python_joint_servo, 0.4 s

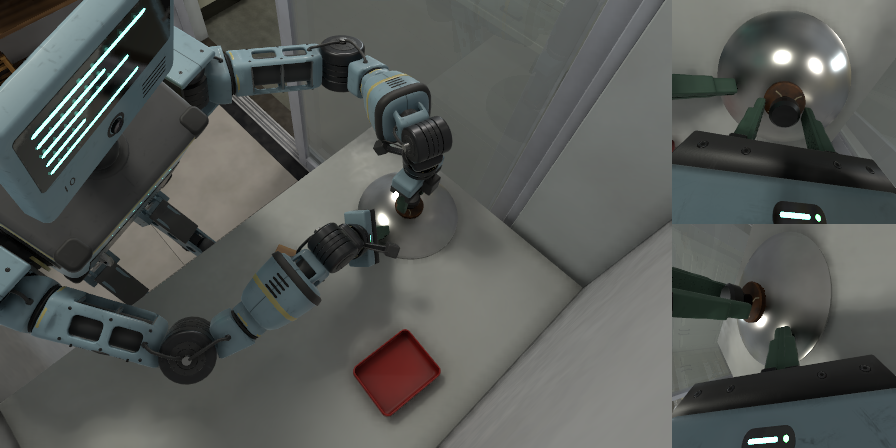R joints 99 -10 -68 67 -118 56 42, 549 255 37, 19 70 -68, 50 -67 -55, 0. L joints 110 50 -66 88 -99 104 -156, 571 338 72, -1 0 -100, 21 98 0, 52. Torso joints 317. Base. Camera 706 -201 976, -24 40 -89, 87 50 -1
right.servo_j([1.722, -0.177, -1.188, 1.176, -2.056, 0.982, 0.736])
right.gripper.move(0.000)
left.servo_j([1.925, 0.865, -1.149, 1.535, -1.722, 1.824, -2.727])
left.gripper.move(0.052)
torso.move(0.317)
base.move(0.000, 0.000, 0.000)

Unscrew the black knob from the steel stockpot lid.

right.servo_j([1.718, -0.178, -1.190, 1.171, -2.057, 0.977, 0.732])
left.servo_j([1.920, 0.869, -1.159, 1.536, -1.721, 1.809, -2.729])
